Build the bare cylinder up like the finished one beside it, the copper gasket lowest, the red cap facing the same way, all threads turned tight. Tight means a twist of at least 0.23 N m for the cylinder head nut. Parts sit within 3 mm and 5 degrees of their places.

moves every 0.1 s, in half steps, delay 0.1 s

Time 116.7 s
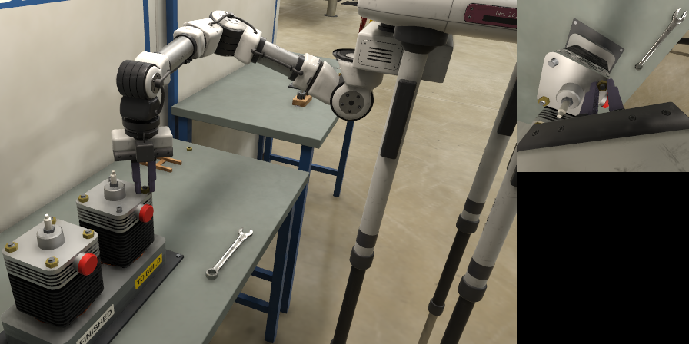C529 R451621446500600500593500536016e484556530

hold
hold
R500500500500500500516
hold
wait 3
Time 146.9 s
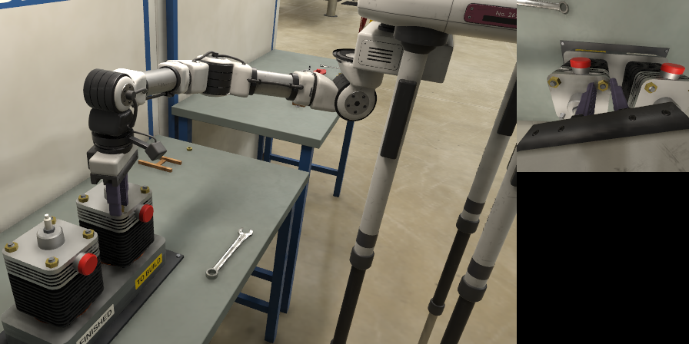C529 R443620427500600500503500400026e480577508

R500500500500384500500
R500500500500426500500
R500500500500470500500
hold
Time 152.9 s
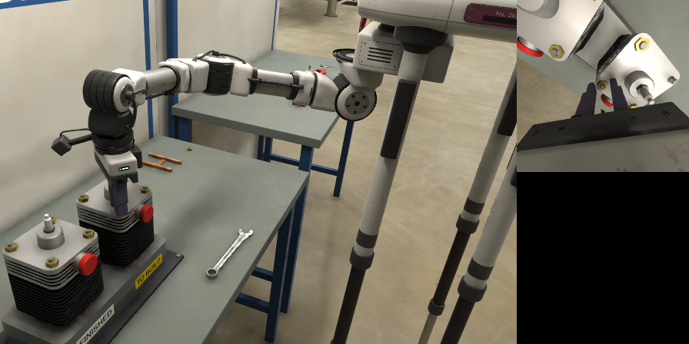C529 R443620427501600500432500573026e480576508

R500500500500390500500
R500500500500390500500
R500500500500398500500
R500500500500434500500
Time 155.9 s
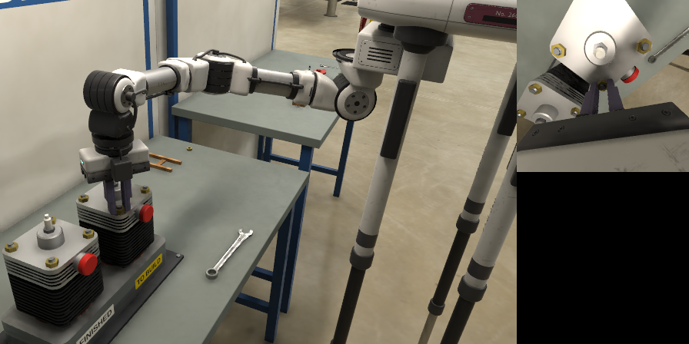C529 R443621426501600500588500547016e480575508

R500500502502534500500
R500500502502528500500
R500500502500520500500
R500500502500514500500
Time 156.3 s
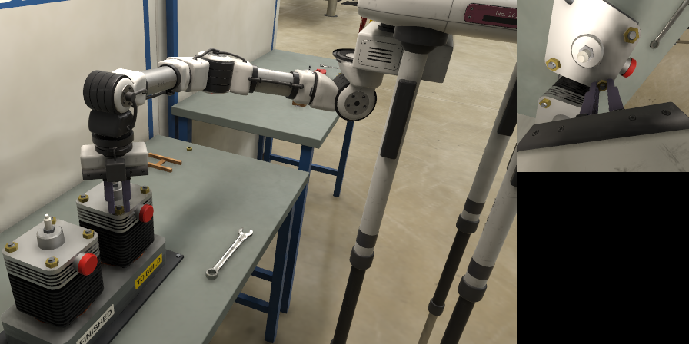C529 R443621426500600500596499527016e480575508

R500500502500510500500
R500500502500508500500
R500500502500508500500
R500500502502510500500
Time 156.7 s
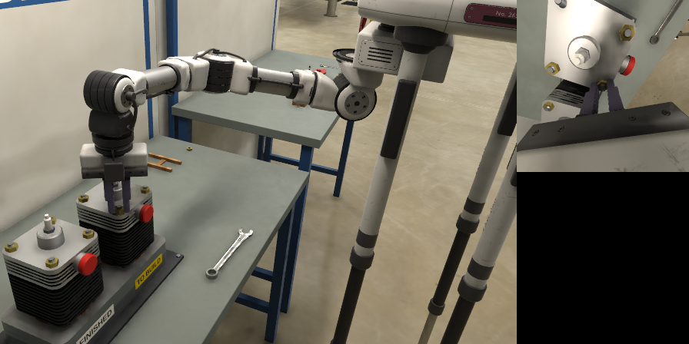C529 R443621426500600500598500522016e480575508

hold
hold
R500500502500502500516
hold
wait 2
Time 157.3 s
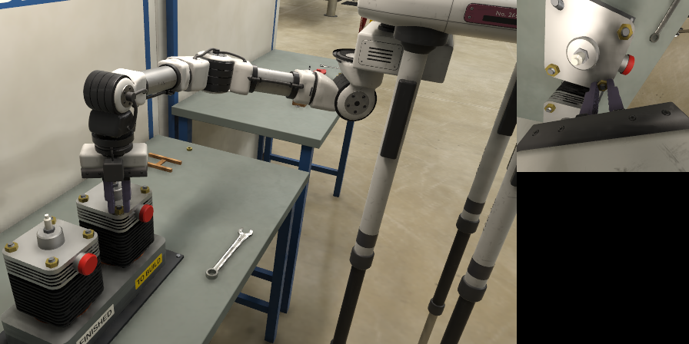C529 R443621426500600500598500519016e480575508

hold
hold
hold
hold
hold
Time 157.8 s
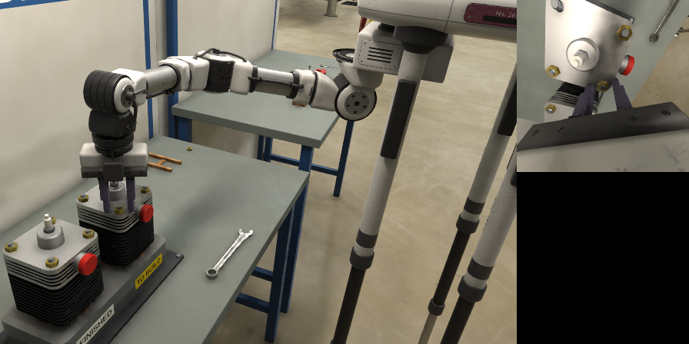C529 R443621427500600501598500518032e480575508

R504476502
R511454511500496500500
R533444537500488500500
R555450564500480500500e502462584
R562460585500474498500e506456603
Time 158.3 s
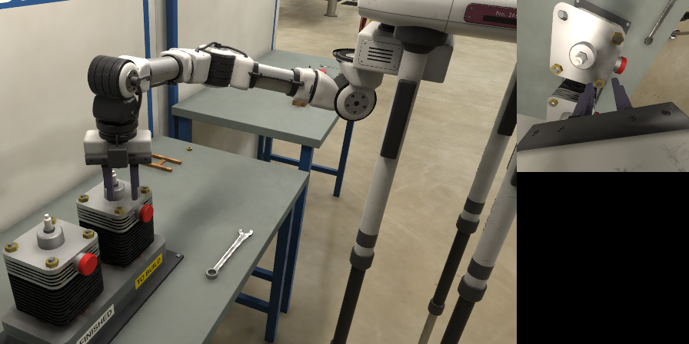C529 R448612432500600501597500524032e480569517

R559474595500470498500
R546492604500470498500
R532508611500470498500
R517522614500470498500
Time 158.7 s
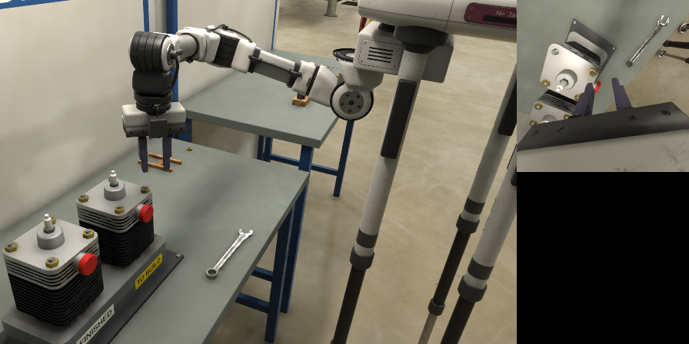C529 R459608451500600500590500543032e483566540

R509532613500470498500
R502538610500472498500
R498540610502472500500e535538595
R498542610502472500500
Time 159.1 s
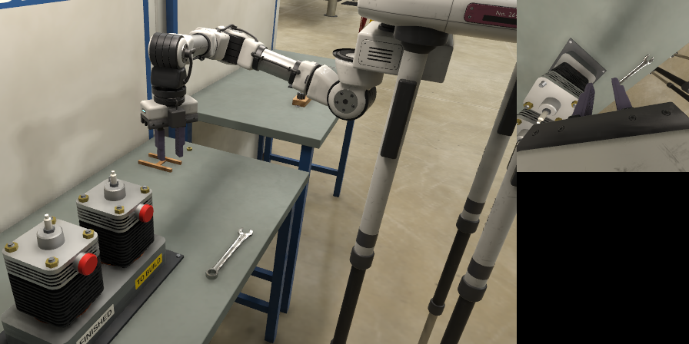C529 R460614475500600500579500561032e489572562

R498542608500474500500
R496542608500474498500
R496542608500474500500
R496544608500474500500
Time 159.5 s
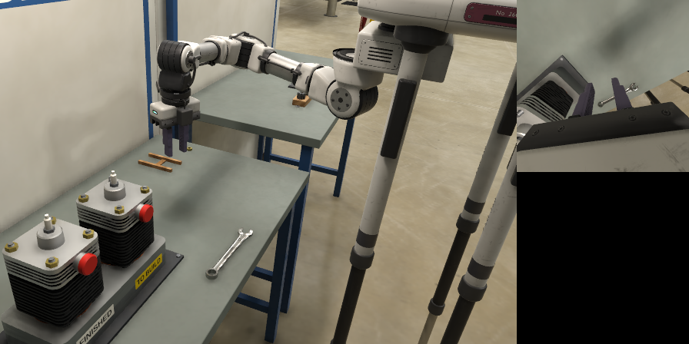C529 R459623497500600500566500575032e500579580

R496542608502474500500e561538565
R496542610502474500500
R498542610500472500500
R498540608500472500500
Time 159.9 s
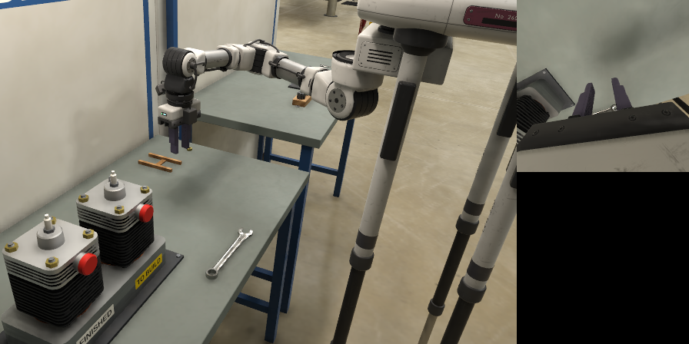C529 R459632520500600500551500586032e514587593

R496542608502474500500
R494544608502474500500
R496542608500474500500
R498542608500474500500
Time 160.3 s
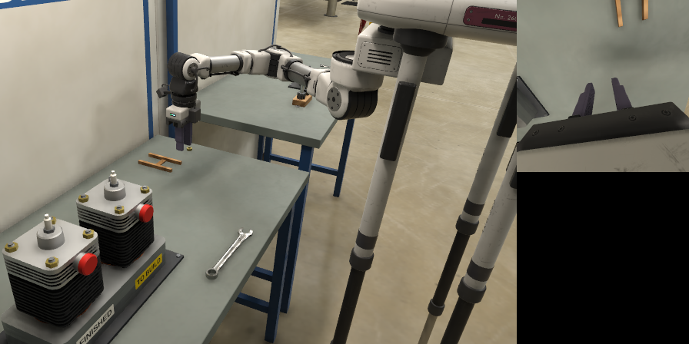C529 R458641543500600500533500594032e528591602

R496542608500472500500
R496542608502472500500
R496542608502474500500
R496542608500474500500
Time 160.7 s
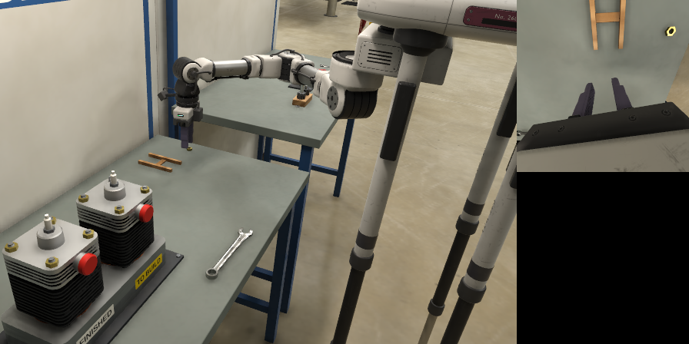C529 R458650565500600501515499599032e539595606

R496542608500472500500
R496542606500474500500
R496538602502476500500
R497534586502478500500e516516501
